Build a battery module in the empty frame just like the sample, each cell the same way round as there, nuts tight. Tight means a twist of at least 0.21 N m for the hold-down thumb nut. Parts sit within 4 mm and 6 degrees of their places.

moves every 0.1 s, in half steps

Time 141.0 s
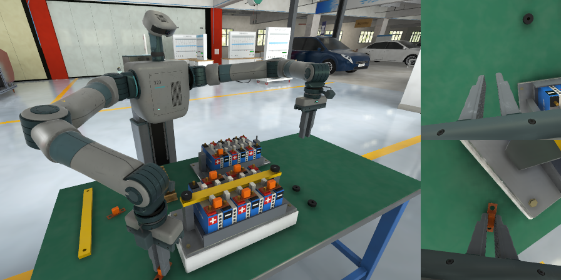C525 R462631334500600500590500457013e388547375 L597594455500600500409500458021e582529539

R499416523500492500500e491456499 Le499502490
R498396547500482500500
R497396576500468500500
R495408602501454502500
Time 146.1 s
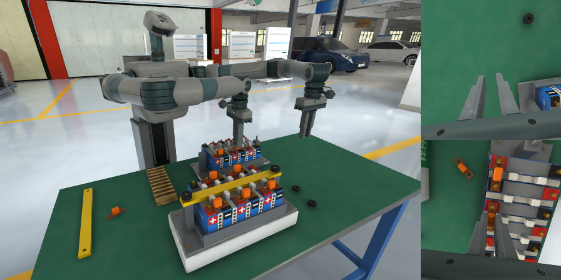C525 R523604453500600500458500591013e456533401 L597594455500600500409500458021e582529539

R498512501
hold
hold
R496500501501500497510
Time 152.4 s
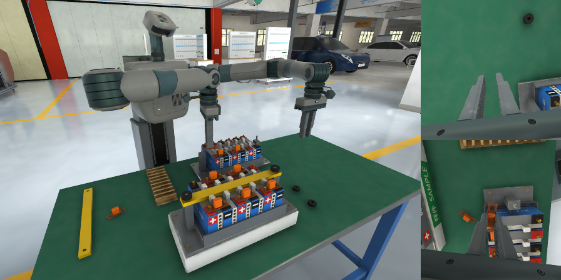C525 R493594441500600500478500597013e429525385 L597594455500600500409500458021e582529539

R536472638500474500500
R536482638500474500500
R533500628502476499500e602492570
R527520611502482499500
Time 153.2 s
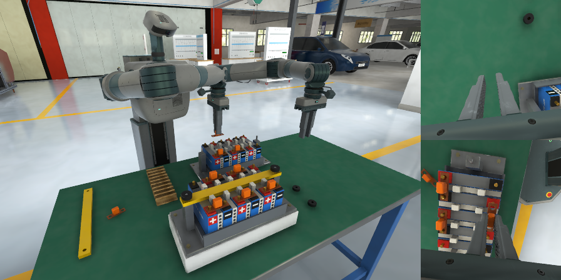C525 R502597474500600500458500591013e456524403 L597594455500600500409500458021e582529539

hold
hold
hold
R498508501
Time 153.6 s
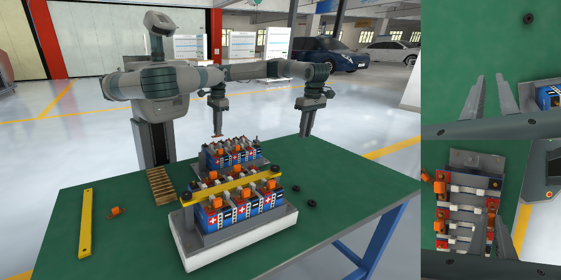C525 R502597475500600500458500591013e457524403 L597594455500600500409500458021e582529539

R496520499
R496524499
R496522501
R498518501
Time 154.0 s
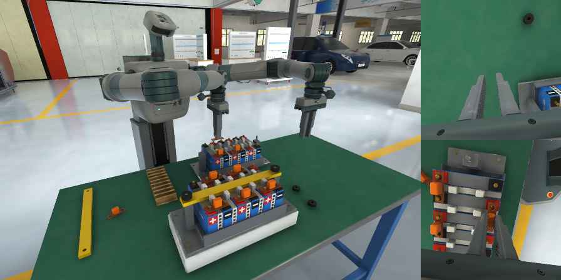C525 R502601474500600500458500591013e457527403 L597594455500600500409500458021e582529539

R498518501
R496516501499500498500
R496516501
R496514501
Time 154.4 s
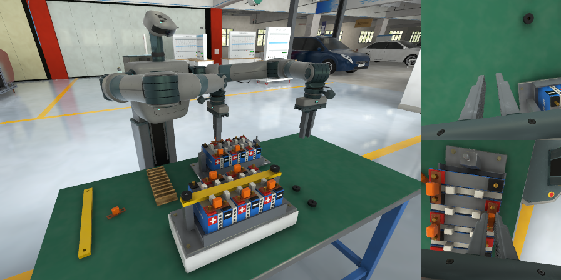C525 R502605475500600500458500591013e457529403 L597594455500600500409500458021e582529539

R498512501
hold
hold
hold
R497480499
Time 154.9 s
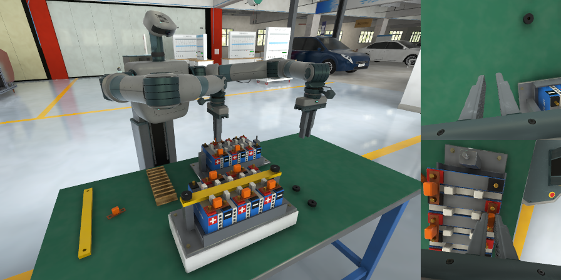C525 R502606475500600500458500591013e457530403 L597594455500600500409500458021e582529539

R497462499
R497450499
R496452501
R496468501
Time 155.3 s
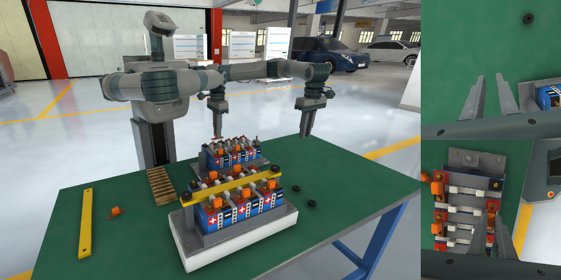C525 R502600474501600500458500591013e457526403 L597594455500600500409500458021e582529539

hold
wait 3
R496498501
hold
hold
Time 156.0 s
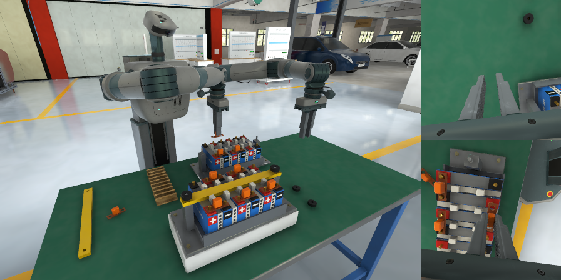C525 R502597475500600500458500591013e456525403 L597594455500600500409500458021e582529539

R496498501
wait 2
R496512499503500495500
R496524499506498492500
R496530499507498489500
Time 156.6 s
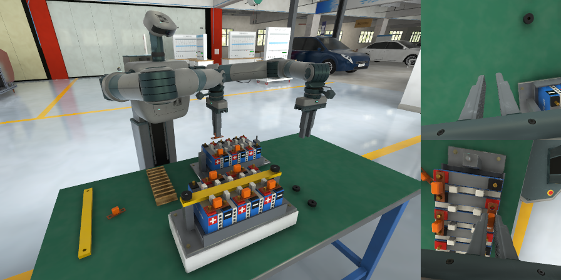C525 R502600475503600502458500591013e455526402 L597594455500600500409500458021e582529539

R496524499505500490500
R496520499
R496516501
R498516501
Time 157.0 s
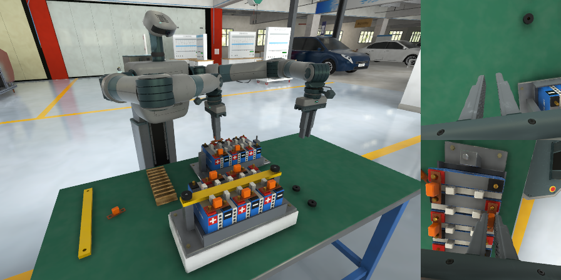C525 R501604474507600503458500591013e454530400 L597594455500600500409500458021e582529539

R498516501
R498514501
R498512501
hold
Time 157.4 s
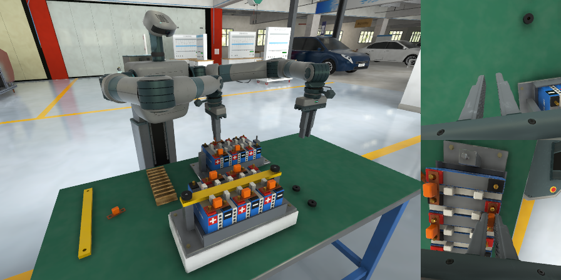C525 R501605474506600503458500591013e454532400 L597594455500600500409500458021e582529539

hold
hold
hold
R496506499
hold
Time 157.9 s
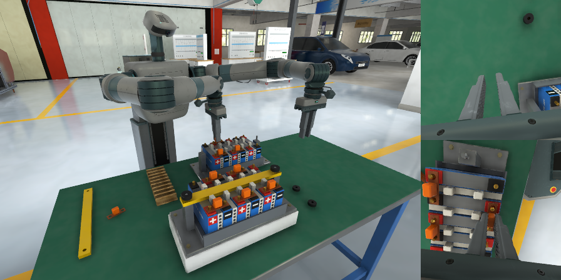C525 R502606475506600503458500591013e454532400 L597594455500600500409500458021e582529539

R496506499502500499510
R496504499502500499508
R496492499
R498466501
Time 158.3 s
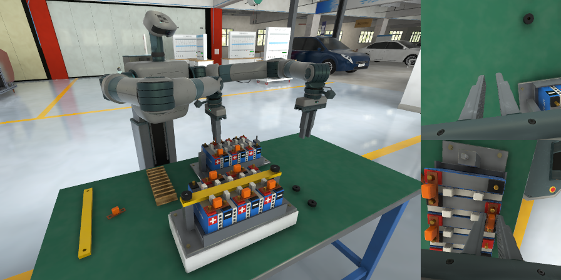C525 R501606474506600504458499591021e454532399 L597594455499600500409500459021e582529539

R495440497499498498500
R489422491
R472422471500494500500
R449436445500490500500
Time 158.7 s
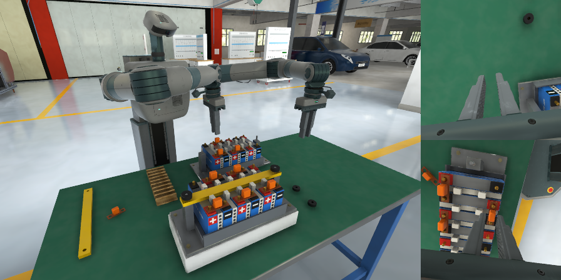C525 R499594472507600504456500590021e451525398 L597594455499600500409500458021e582529539

R428458420500480500531e404480442
R413480406498470501500
R407496400499462503500
R405508398499458503500
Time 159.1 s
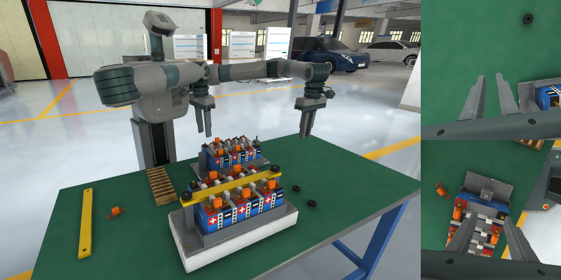C525 R485590456506600504441500581052e433524387 L597594455500600500409500458021e582529539

R404516396499454503500
R404522396497454503500
R401524399497452503500e355536460
R398524404497454503500e352532470
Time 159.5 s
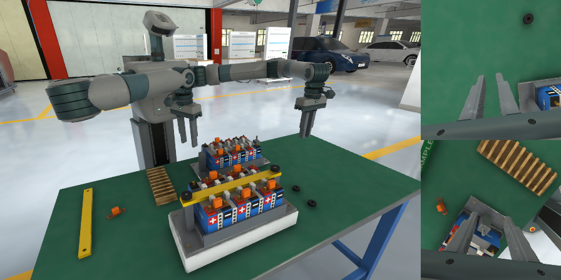C525 R472594440504600505424500565052e408530378 L597594455500600500409500458021e582529539

R394524410497454503500e348528479
R390524413496454501500e346530490
R386524419496452501500e343530500
R383524424496452501500e339528509
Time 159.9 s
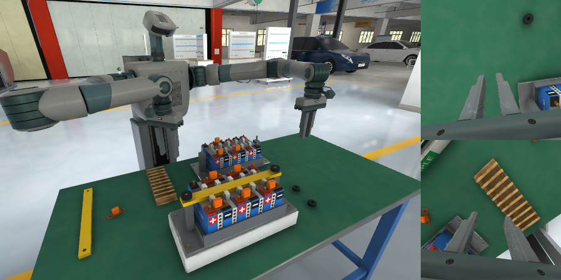C525 R451598423502600504408500538052e381535375 L597594455500600500409500458021e582529539

R379524430496452501500e343524523
R375524437497452503500
R372524442497452503500
R370524449496454501500
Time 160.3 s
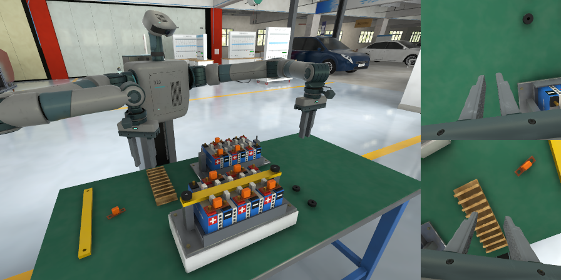C525 R430603412501600503401500511052e353539380 L597594455500600500409500458021e582529539

R368524454498454501500
R368524460498454501500
R366524463496452501500
R368526467496452501500
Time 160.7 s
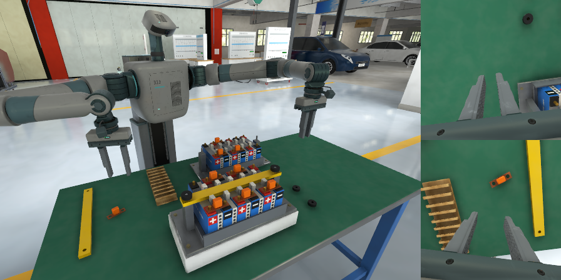C525 R408607405501600502401501484052e326542394 L596594455500600500409500458021e582529539

R370532466496454501500
R370540468498456501500
R379552469498462501500
R393562473498472501500e424498591 Le499502496
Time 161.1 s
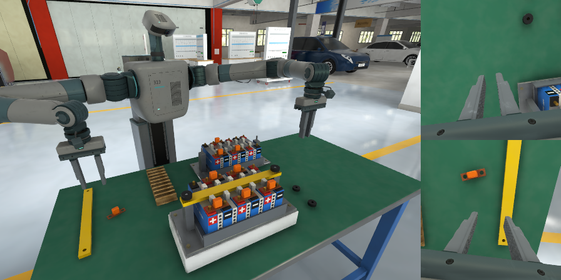C525 R387615399501600501408501460052e305541413 L596594455500600500409500458021e582529539

R419564482496482501500
R448558489498490501500
R473542496
hold
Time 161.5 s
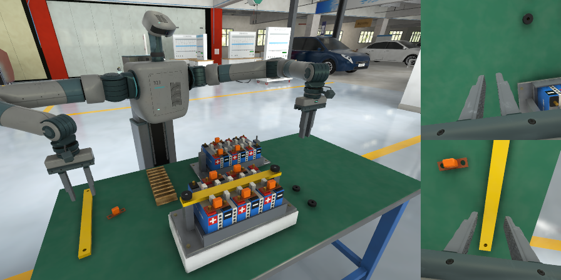C525 R378624397500600501411501455052e298541421 L596594455500600500409500458021e582529538

R496508501498500501500
hold
hold
hold
hold
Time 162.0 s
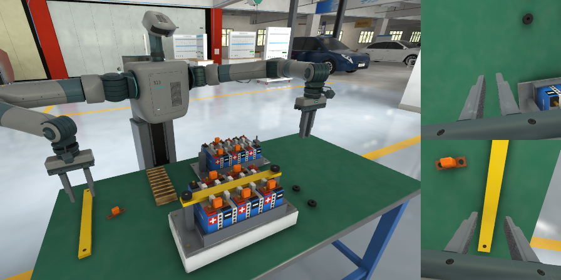C525 R378625397500600500411500455052e298541422 L596594455500600500409500458021e582529538

hold
R503498501
R505498503
hold
hold
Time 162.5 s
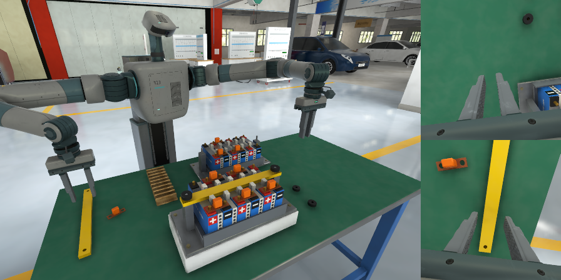C525 R378625397500600500411500455052e298541421 L596594455500600500409500458021e582529538

hold
R501514504
R501532504
R501546504
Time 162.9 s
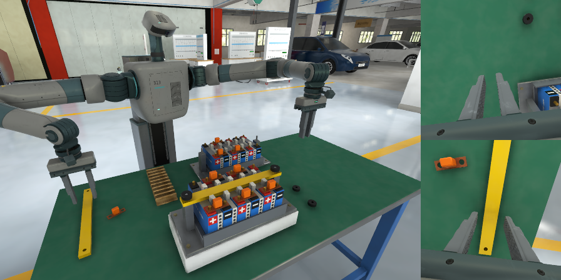C525 R379628397500600500411500455052e299541420 L596594455500600500409500458021e582529538

R501546502
R501534502
R501522502
hold
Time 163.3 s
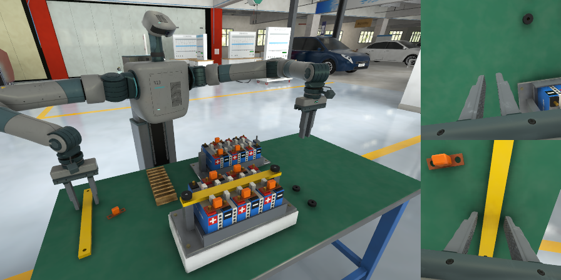C525 R379634397500600500411500455052e300541418 L596594455500600500409500458021e582529538

R499502503500500500460
R499498503500500500460
R499496503500500500468
hold
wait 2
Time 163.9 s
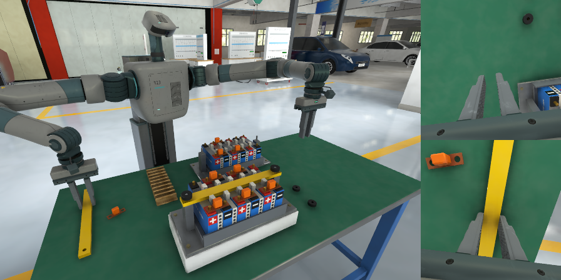C525 R379635397500600500411500455030e300541418 L596594455500600500409500458021e582529538

R501474502
R501448502500498500500
R505410503498494501500
R508384506498490501500
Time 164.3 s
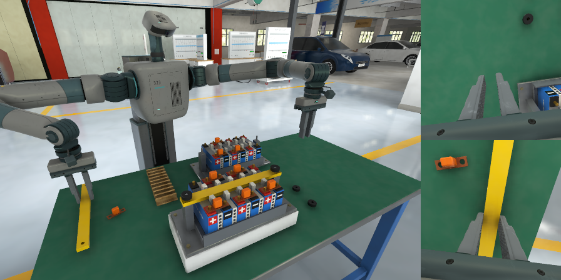C525 R379625397500600500412500453030e299541420 L596594454500600500409500458021e582529538

R519364508500482500500e501500496
R529360512500474500500e514504479
R545364517500466500500
R562374522500462500500
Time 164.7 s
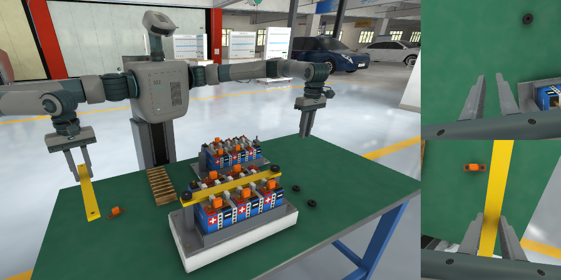C525 R384602399500600500420500440030e300541418 L596594455500600500409500458021e582529538

R583390530500458500500
R602408537500458500500
R618432540500456500500
R627454543500458500500e644474385
